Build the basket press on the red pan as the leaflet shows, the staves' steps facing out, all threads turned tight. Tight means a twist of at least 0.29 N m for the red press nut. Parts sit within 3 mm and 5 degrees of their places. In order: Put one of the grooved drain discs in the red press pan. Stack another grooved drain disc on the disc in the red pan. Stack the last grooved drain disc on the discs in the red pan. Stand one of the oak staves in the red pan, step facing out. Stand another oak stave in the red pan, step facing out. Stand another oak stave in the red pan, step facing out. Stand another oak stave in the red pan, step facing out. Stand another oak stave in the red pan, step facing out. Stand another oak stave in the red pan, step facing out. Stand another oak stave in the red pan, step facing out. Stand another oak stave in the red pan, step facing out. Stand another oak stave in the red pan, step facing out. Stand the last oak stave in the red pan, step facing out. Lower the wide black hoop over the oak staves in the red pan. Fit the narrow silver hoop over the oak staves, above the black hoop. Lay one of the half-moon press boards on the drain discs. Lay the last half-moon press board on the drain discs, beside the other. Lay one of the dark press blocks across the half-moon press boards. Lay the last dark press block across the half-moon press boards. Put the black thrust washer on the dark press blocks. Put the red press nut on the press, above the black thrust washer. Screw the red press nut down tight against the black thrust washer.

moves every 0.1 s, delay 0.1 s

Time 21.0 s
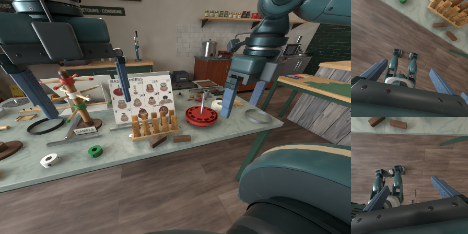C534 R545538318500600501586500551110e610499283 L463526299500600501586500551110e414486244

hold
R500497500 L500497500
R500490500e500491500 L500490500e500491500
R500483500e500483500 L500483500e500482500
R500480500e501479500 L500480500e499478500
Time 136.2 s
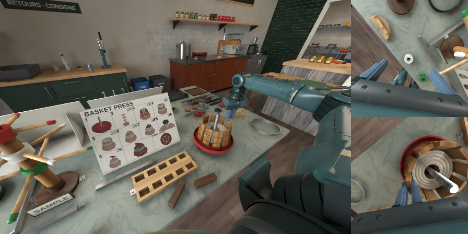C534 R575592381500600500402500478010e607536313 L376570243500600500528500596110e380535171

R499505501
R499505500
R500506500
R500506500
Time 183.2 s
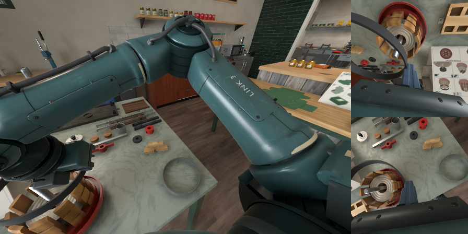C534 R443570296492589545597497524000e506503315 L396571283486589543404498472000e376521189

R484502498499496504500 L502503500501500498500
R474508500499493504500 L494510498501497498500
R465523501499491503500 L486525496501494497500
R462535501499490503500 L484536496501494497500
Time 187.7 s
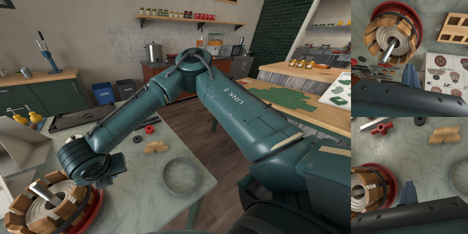C534 R448596306484592536592501540000e515515327 L391579281484591538408500461000e375527192

R552506519493498496500 L563504519492497497500
R552508519494498496500 L562510519493497496500
R552508519494498496500 L562515519493497496500
R550508518493497497500 L561518518493498496500
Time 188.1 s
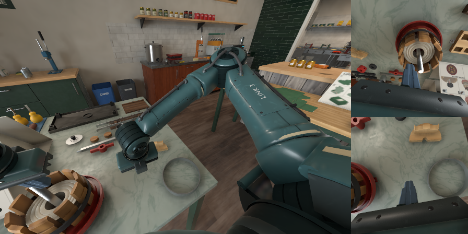C534 R472599315488596525590500543000e539516335 L420578290487596526410500456000e378517219

R551509519493497497500e561508498 L561520519493498496500e532497564
R552510519494498496500 L560522519493497496500
R550510519494498496500e559518490 L559524518494497496500
R550511519494498496500e559525486 L558526517494498496500
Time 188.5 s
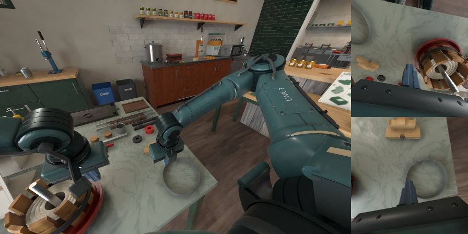C534 R494603323491598516588500547000e566520334 L446586298492599515412500453000e391516247

R550513519494498496500e557528481 L557529517494498496500
R549515518494497496500e550527478 L555533517495498496500
R548518518494497496500 L551538516495498496500
R541520516495498497500 L542542513496498497500
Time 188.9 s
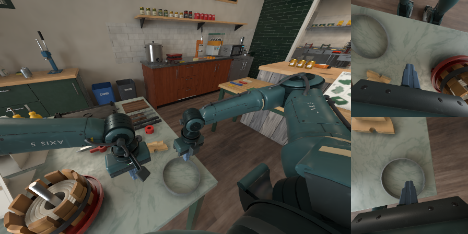C534 R516608331496600506587500550000e590532327 L470599305497600505414500450000e409523267

R533522512497499497500e521517485 L531544510497499498500
R520520508498499498500e509512493 L517536506
R509516504 L506525503500500499500
R502508501 L500513501
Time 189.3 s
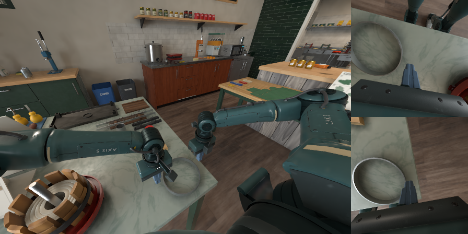C534 R530617337500600500586500552000e599538320 L484616309499600500414499448000e423536275

R500503500 L499506500
hold
hold
hold
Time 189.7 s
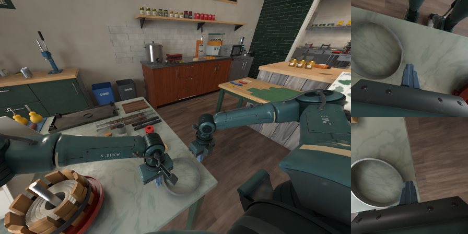C534 R531620337500600500585500552000e599539320 L485620310500600500414500448000e423538276

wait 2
R499505500 L500505500
R499509501 L501510500
R500511501 L501512500
R500511501 L501512501
